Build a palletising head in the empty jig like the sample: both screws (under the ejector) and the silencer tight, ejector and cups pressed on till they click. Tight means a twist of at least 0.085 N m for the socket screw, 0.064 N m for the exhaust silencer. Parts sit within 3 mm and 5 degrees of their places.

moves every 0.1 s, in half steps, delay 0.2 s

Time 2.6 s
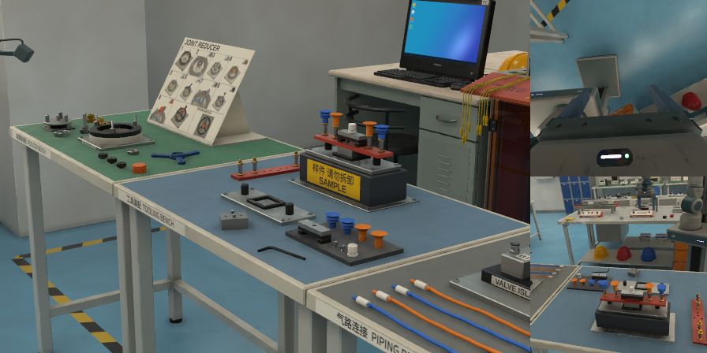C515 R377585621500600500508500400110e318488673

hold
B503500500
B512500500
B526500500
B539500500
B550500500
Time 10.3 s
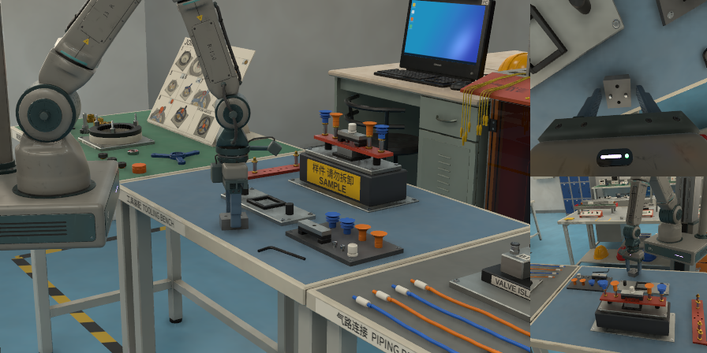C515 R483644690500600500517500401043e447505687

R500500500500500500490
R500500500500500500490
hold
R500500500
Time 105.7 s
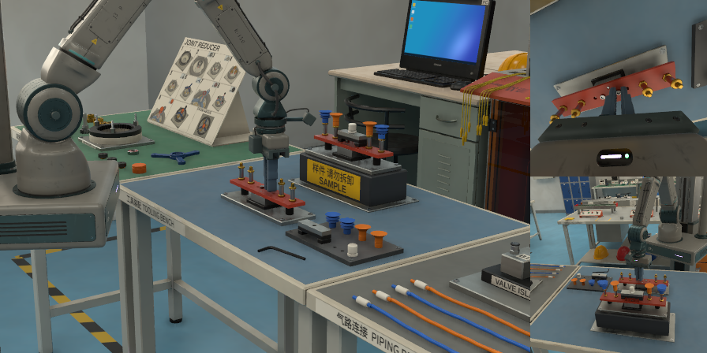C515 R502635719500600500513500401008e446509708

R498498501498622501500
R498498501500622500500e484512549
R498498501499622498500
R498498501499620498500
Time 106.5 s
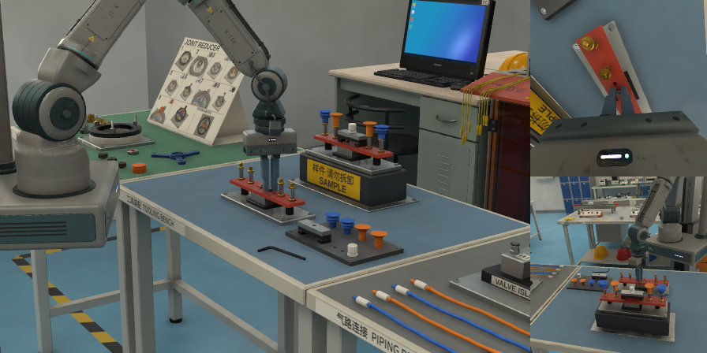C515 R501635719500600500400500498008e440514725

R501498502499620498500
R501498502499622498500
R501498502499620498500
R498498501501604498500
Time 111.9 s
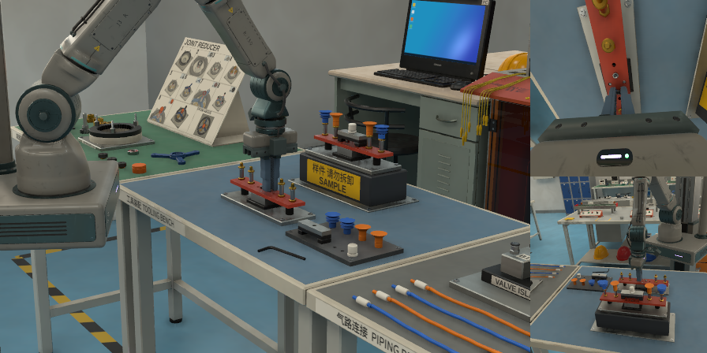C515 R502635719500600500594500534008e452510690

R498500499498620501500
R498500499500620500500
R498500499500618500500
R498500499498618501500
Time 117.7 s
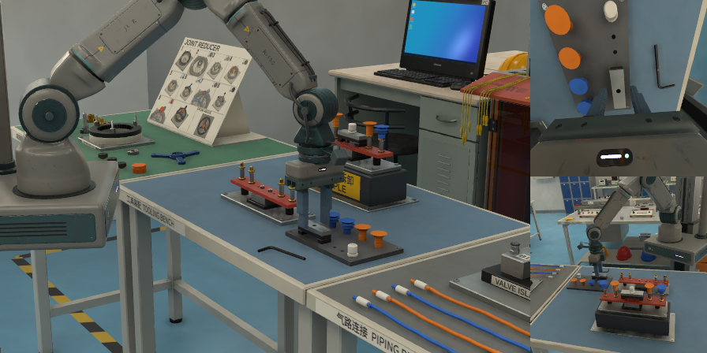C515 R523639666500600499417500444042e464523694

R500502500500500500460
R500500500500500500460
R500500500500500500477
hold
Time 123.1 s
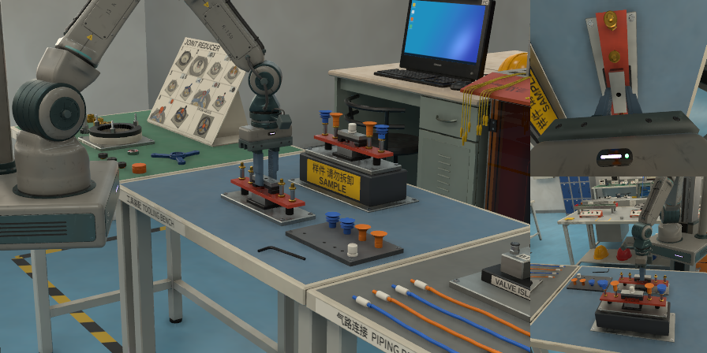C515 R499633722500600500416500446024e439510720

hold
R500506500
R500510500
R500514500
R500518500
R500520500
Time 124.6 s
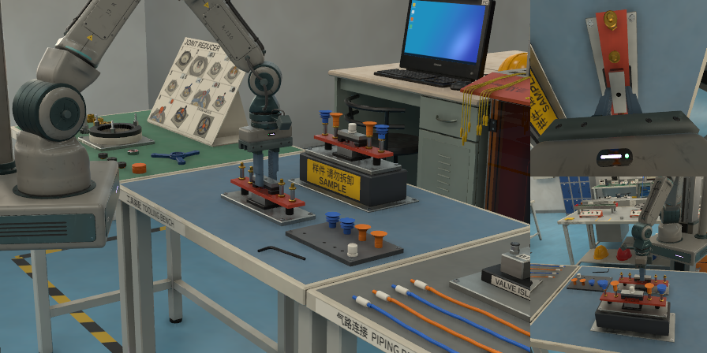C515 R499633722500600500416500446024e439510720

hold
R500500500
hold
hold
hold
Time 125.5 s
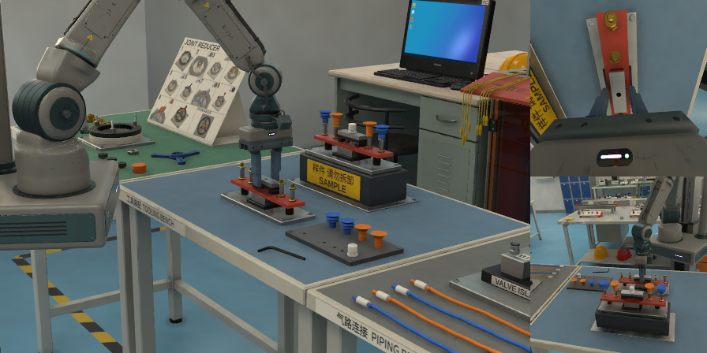C515 R499633722500600500416500446036e439510720

R499468498
R511452476
R527446446
R544458411
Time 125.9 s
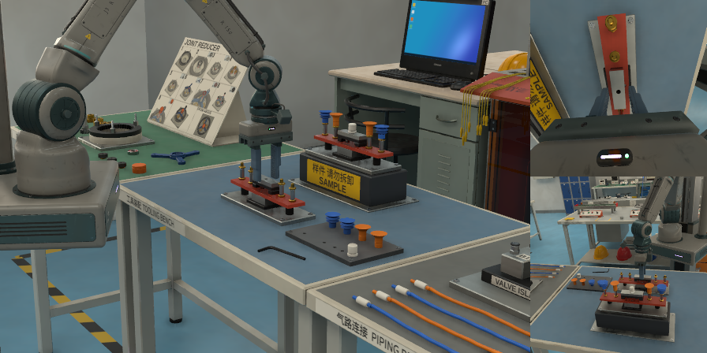C515 R499628722500600500416500446036e438509719

R551478394501500502500
R555494387
R557502384
R555506385
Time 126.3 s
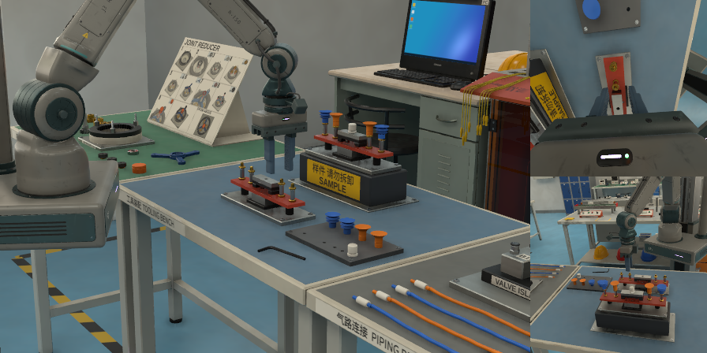C515 R510621701500600500416500446036e442507709

R557510384500498500500
R557514386
R557516384
R555518387
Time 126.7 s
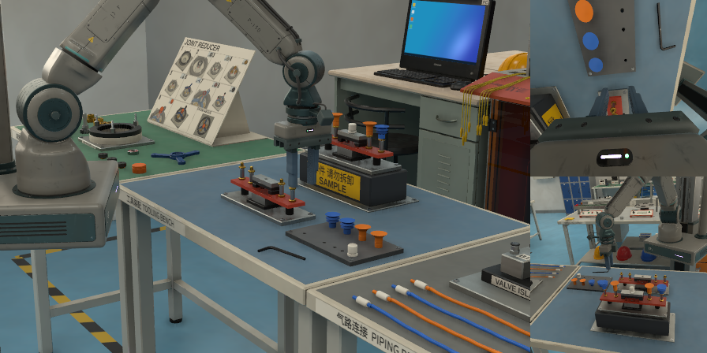C515 R521623679499600501416500446036e454513699

R555518387e558550449
R556520389498498501500
R554522389
R545526407
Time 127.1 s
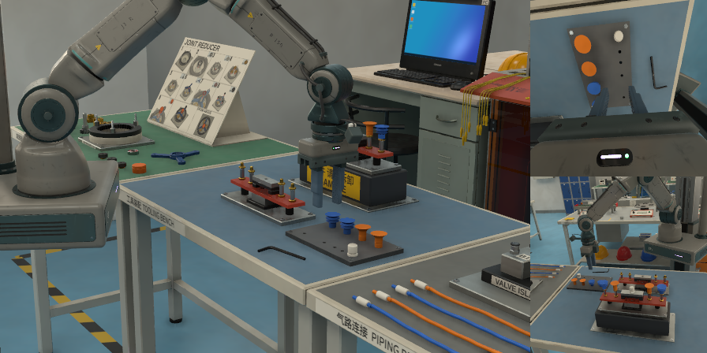C515 R532627656499600500416499445036e465523689

R535528429
R520530463
R508530485499500498500
R501522498
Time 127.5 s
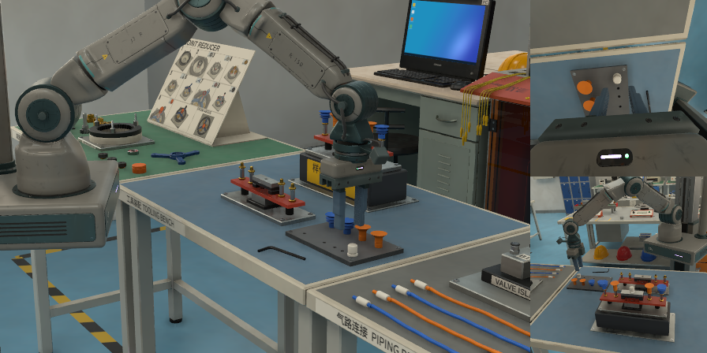C515 R540632641499600500417499445036e473532679

hold
hold
hold
hold
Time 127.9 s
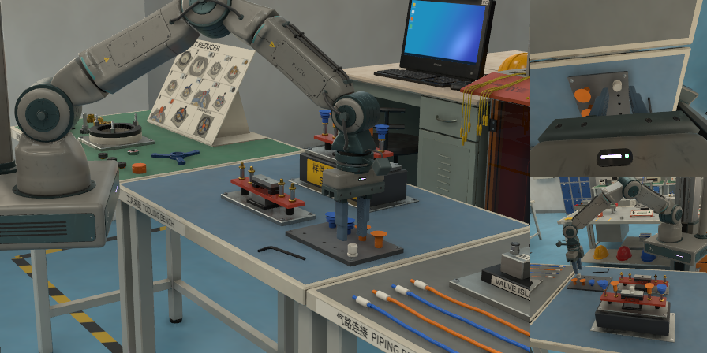C515 R540635641500600500417500445036e474534679

hold
R501508502
R502520501
R502530501
R502532501
R501526502
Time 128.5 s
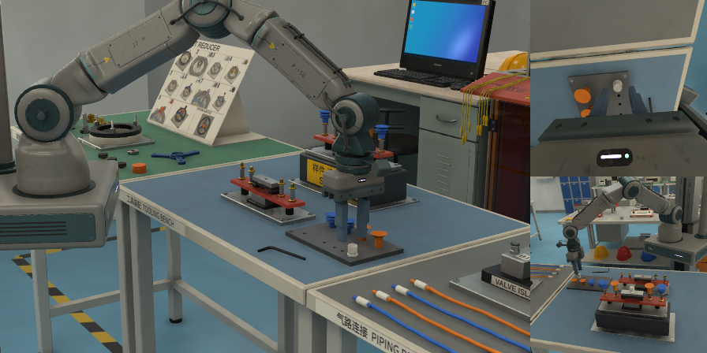C515 R540637641500600500417500445036e475536678

R500518500
R500508500
R500504500499500498477
hold
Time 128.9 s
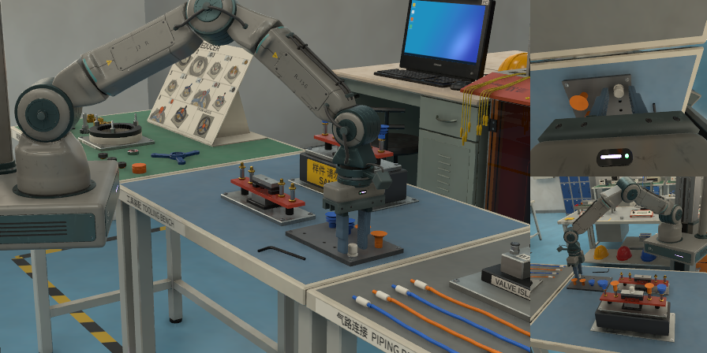C515 R540642641500600500417500445036e476538678

hold
hold
R500498500
R500486500
R499470502500498500500
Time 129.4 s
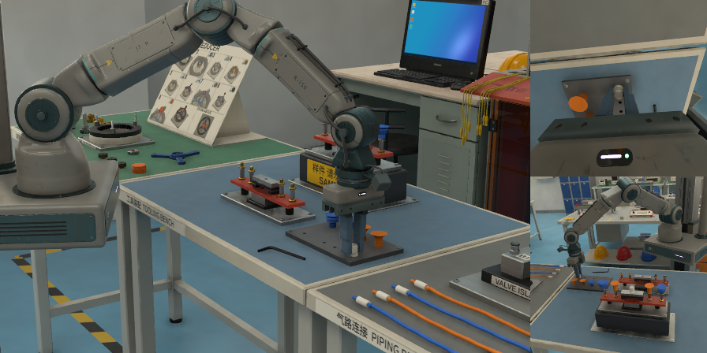C515 R540642641500600500417500445017e476537678

R492454515500494500500
R483448532500484500500
R471450557501452502500
R462456574501414502500
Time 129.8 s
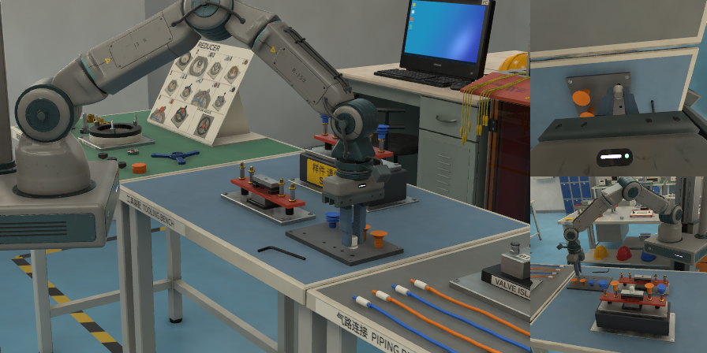C515 R540637642501600500418500443017e474534679

R457464584501392502500
R454468589501388502500
R455472591501388502500
R455474591501386502500
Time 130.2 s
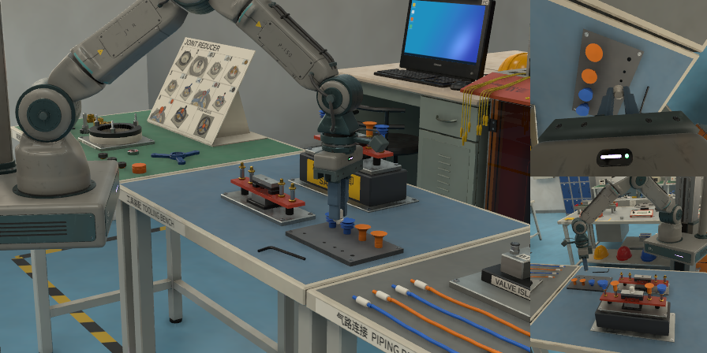C515 R532628657501600500463500407017e462519684

R454478589501386502500e454458512
R455478591501388502500
R455480591501388502500
R455482591501386502500
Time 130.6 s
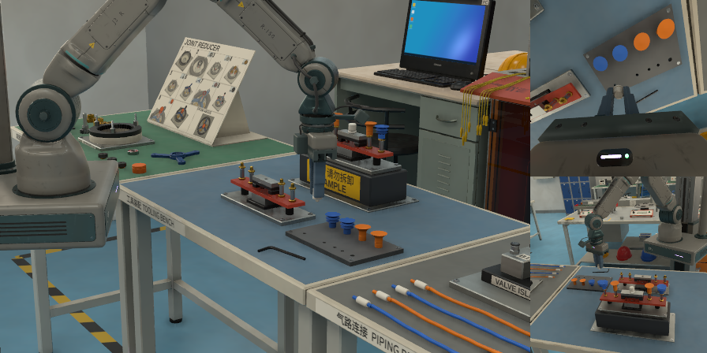C515 R523623675501600500540499408017e453510686

R453484592502386501500
R453486592502388501500
R453486592500388500500
R455490591500388500500
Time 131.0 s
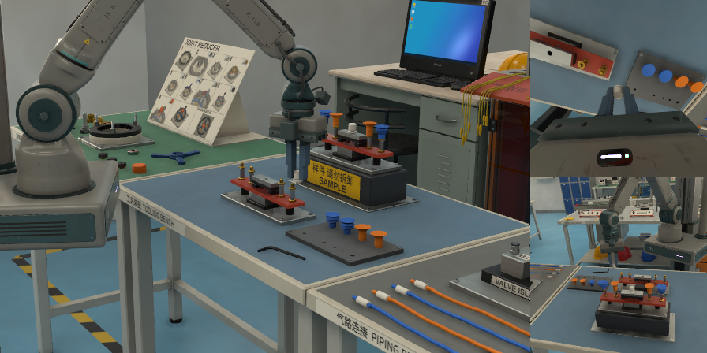C515 R514619694500600500593500463017e445504687

R453494594501390502500
R454502589501400502500
R463516576500436500500
R471528557502474499500
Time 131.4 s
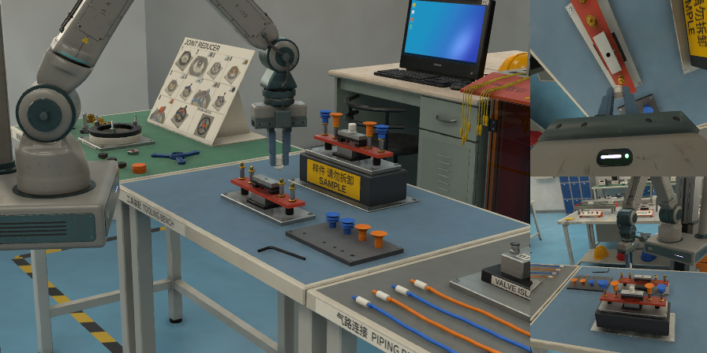C515 R504617712500600500592500538017e441502688

R485534532
R493530511
R498518501
hold
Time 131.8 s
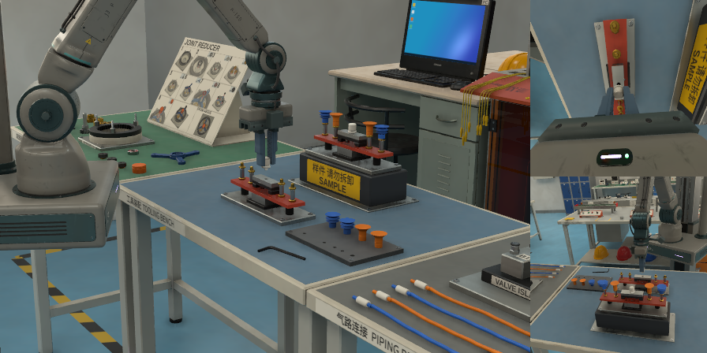C515 R499623722500600500583499556017e444504691

R502500499
hold
hold
hold
hold
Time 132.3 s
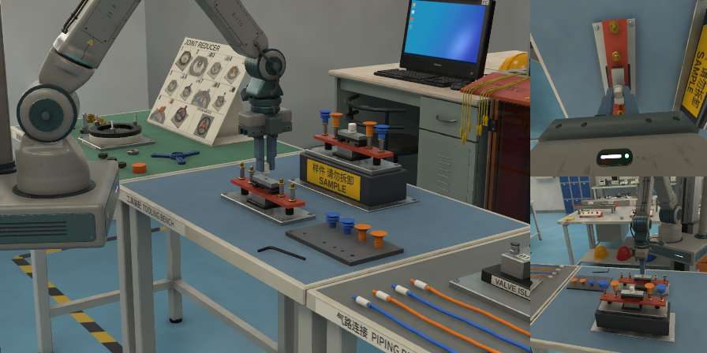C515 R499624722500600500583499555017e444504691

R499504498498500501500
R501508498
R501510498
R501510498
R501512498
R500514500
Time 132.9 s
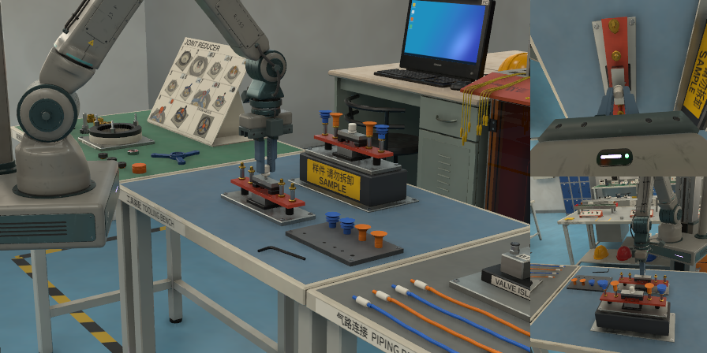C515 R499626722500600500583500555017e445505692

R500514500e505506509
R500500500
hold
hold
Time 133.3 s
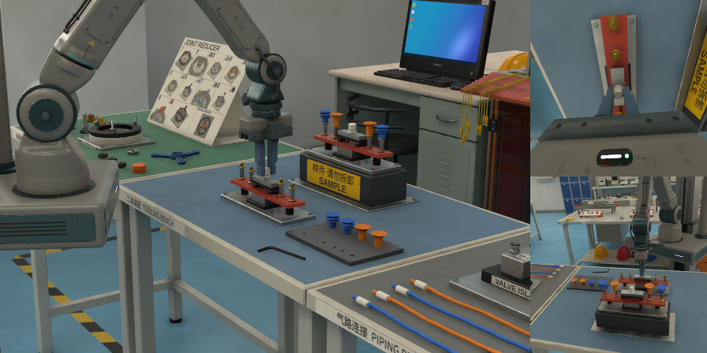C515 R500627722501600500583500555017e446505693

hold
hold
hold
R500500500500546500500
R500500500498592501500
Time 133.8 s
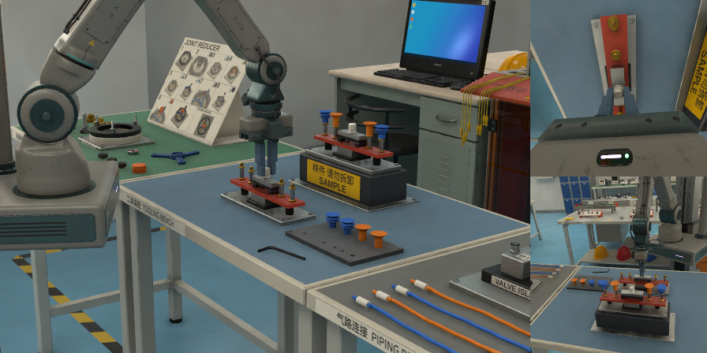C515 R500627722500600500583500555017e446505693

R500500500498620501500
R500500500498622501500
R500500500499622498500
R502500499499622498500
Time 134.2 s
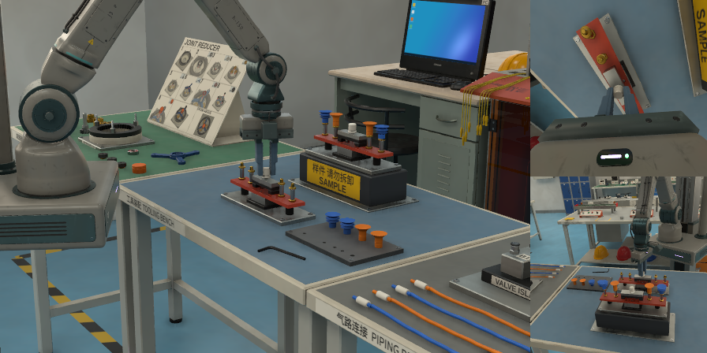C515 R499627722500600500600500498017e444505698

R502500499499622498500
R502500499498622499500
R502498499498622499500
R501498498498622499500
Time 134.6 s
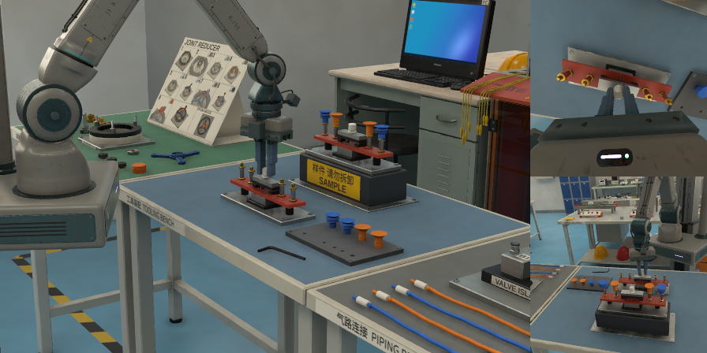C515 R499627722500600500573500431017e442505703

R501498498499622498500
R501498498499622496500
R501498498497622497500
R501498498498622499500
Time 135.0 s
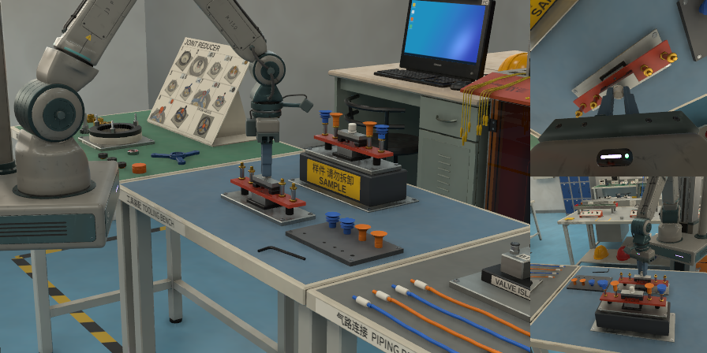C515 R499627722499600500487500401017e439506712

R501498498499622498500
R501498496499622496500
R501498496497622497500
R503498495498622499500
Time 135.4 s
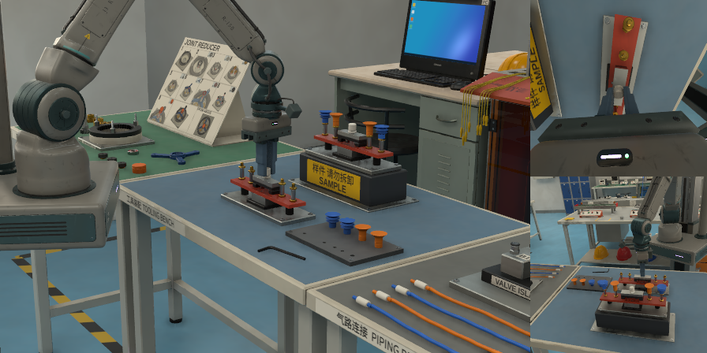C515 R499627722499600500417499444017e436508719

R503498497498622499500
R503498495497622497500
R501498496497622497500
R501498496499622496500
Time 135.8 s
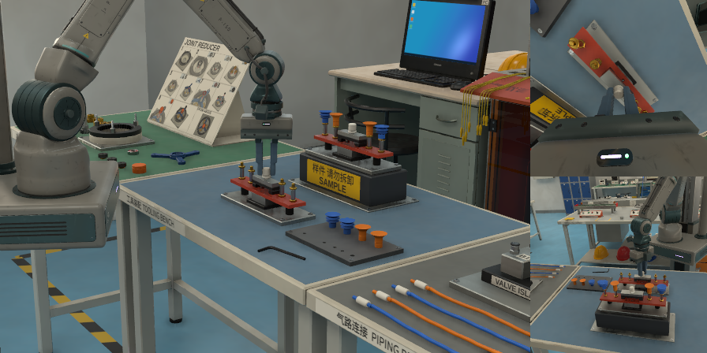C515 R499627722499600500403499524017e434511727

R501498496499622496500e482526551
R501496498497618497500
R503496497498598499500
R503496497499570498500
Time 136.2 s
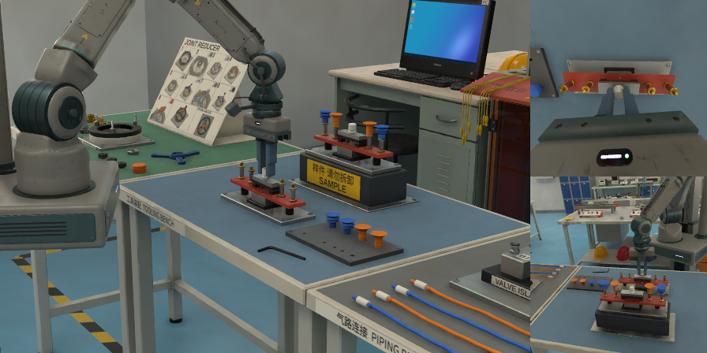C515 R499627722499600500454499589017e431516737

R501498498499536498500
R499498498498514499500
hold
hold
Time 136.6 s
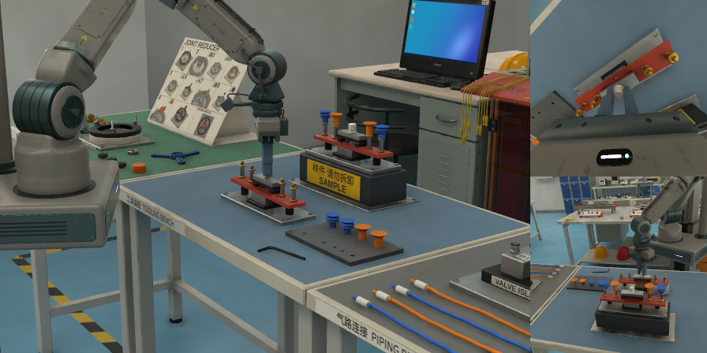C515 R500627722499600500493499600017e430518740

hold
R500500500500500500500
hold
hold
R499498498
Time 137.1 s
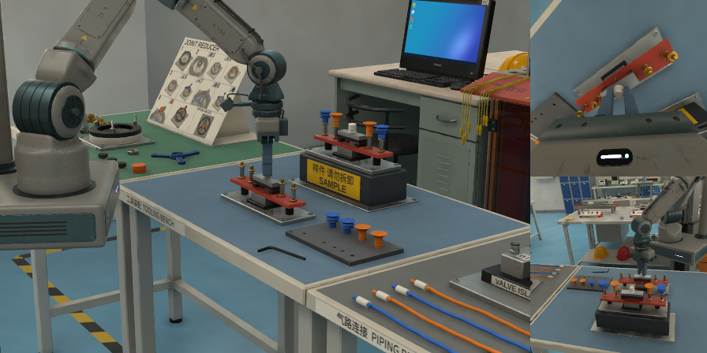C515 R499627722499600500495500600017e430519740

R500500500
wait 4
R500500500500500500510
R500500500500500500509
hold
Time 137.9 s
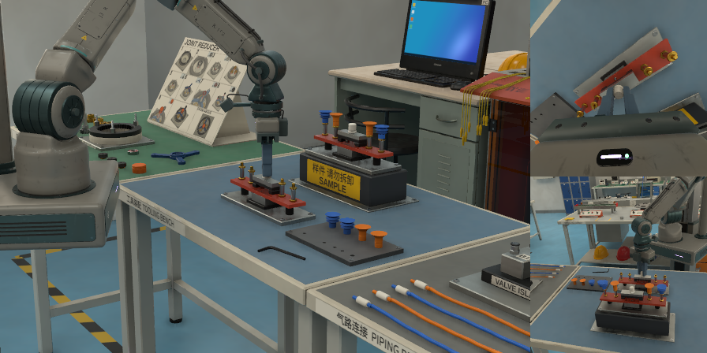C515 R499628722499600500495500600017e430519741

hold
R499498498500474500500
R499496496500430500500
R501496496501394502500
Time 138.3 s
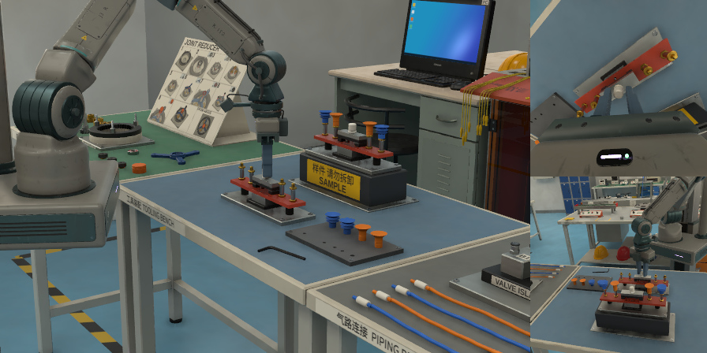C515 R499628722499600500494500600026e430518740

R501498498501380502500
R500500500501378502500
R498500501501378502500
R499500498501378502500
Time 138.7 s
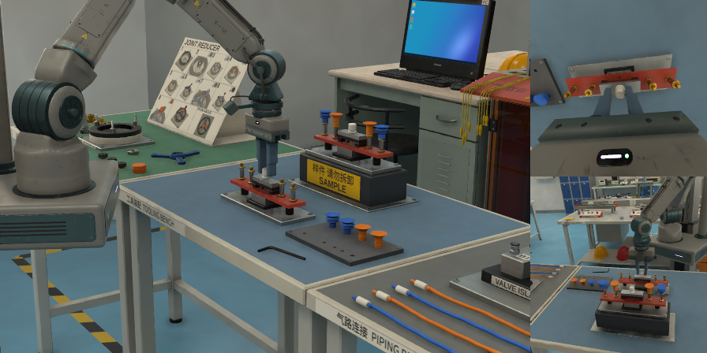C515 R500627722500600500430500572026e433512731

R500500500501378502500
R500500500501378502500
R500500500501378502500
R500500500501378502500e510490465
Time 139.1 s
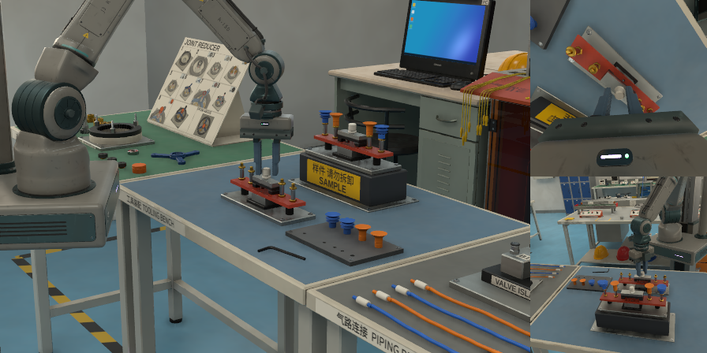C515 R500627722500600500400500506026e435509724

R500500500501378502500
R498500501501378502500
R500500500501378502500
R498502501501378502500
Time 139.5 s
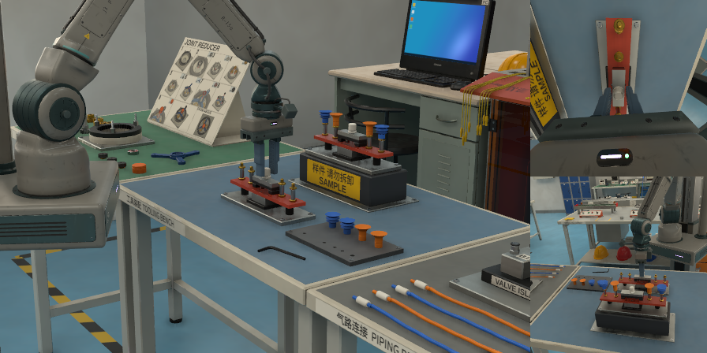C515 R500627722500600500437499422026e438507714

R501500502501380502500
R500500500501380502500
R500500500501378502500
R498502501501378502500
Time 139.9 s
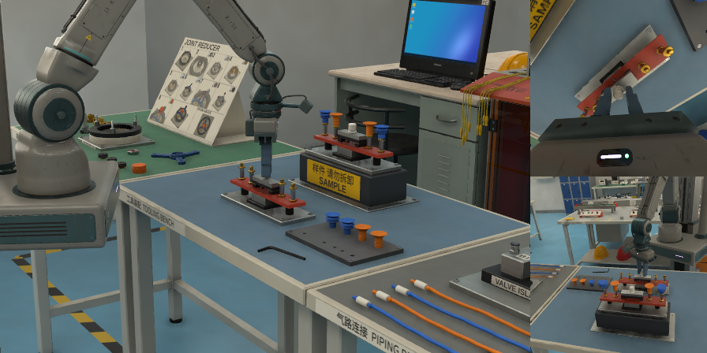C515 R500627722500600499515499401026e441505707

R498500501502378501500
R500500500502378501500
R499500498501378502500e512500471
R500500500501378502500
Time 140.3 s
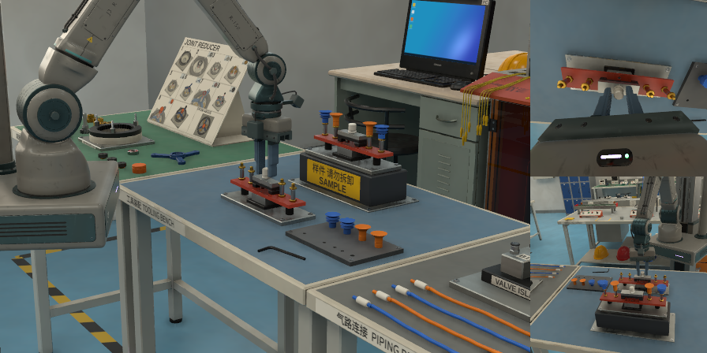C515 R500627722500600500584500446026e443505699

R498500501501378502500
R500500500502392499500
R500500500502418499500
R500500500500448500500
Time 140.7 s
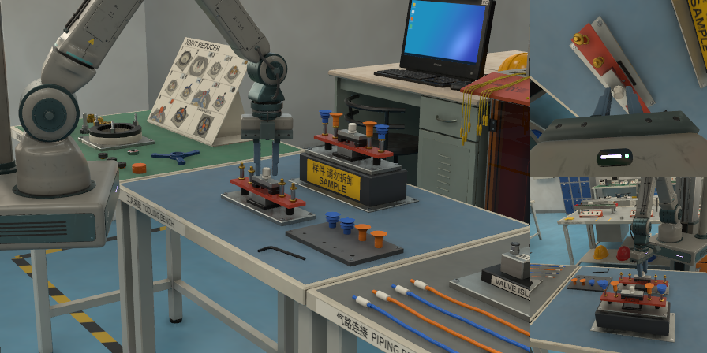C515 R500627722499600499599501517026e445505695

hold
R500500500500494500500
hold
hold
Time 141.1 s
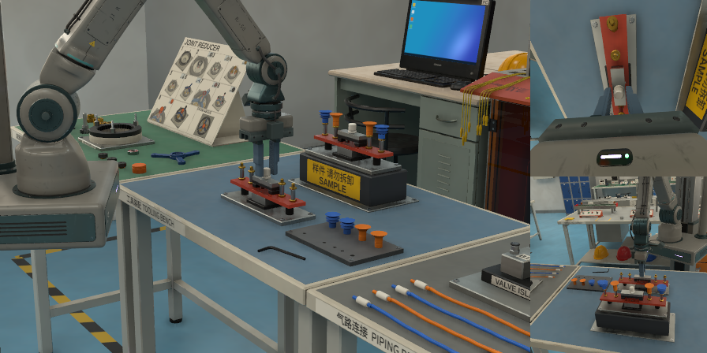C515 R500627722500600499584501555026e446506691

R500500500500500500486
hold
hold
hold
